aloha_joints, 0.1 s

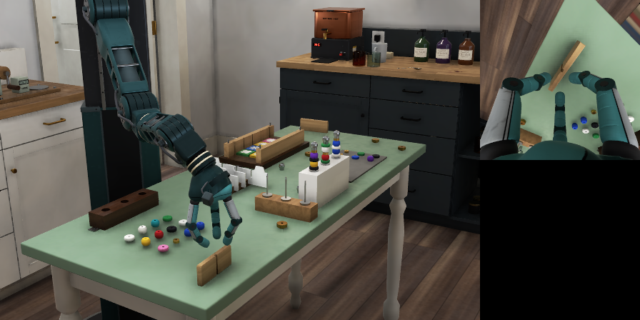R joints -19 40 59 27 -62 141, 616 239 84, 5 8 -100, -60 -80 -9, 35, tips 0 -26 152, 22 13 152, -22 13 152. Torso joints 723. Base. Camera 1830 151 644, -95 11 -30, 12 99 -2
[-0.331, 0.699, 1.024, 0.473, -1.082, 2.465, 0.24, 0.000, -0.026, 0.152, 0.022, 0.013, 0.152, -0.022, 0.013, 0.152, 0.723, 0.000, 0.000, 0.000]

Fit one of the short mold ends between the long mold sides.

[-0.311, 0.687, 1.016, 0.472, -1.054, 2.456, 0.23, 0.000, -0.025, 0.153, 0.023, 0.013, 0.152, -0.022, 0.013, 0.152, 0.723, 0.000, 0.000, 0.000]
